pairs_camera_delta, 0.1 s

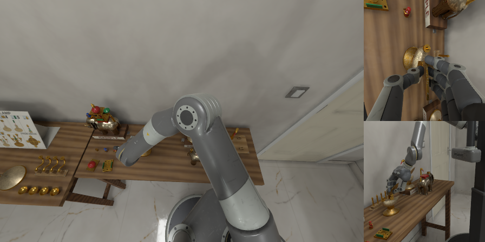R -278 153 871, -18 4 98, 13 -99 6, 0, tips 0 -11 175, 30 9 178, 0 12 178, -30 8 178. Base. Head 43 56. Camera 1776, 0 -56 -83

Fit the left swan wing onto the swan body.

position x=+1 y=+1 z=+5 rotation rx=+0.0 ry=-0.1 rz=+0.1 thumb thumb_x=+0 thumb_y=+17 thumb_z=-8 index index_x=+0 index_y=-8 index_z=-3 middle middle_x=+0 middle_y=-11 middle_z=-4 ring ring_x=+0 ring_y=-8 ring_z=-3 | base forward=+0 left=+0 turn_left=+0.0
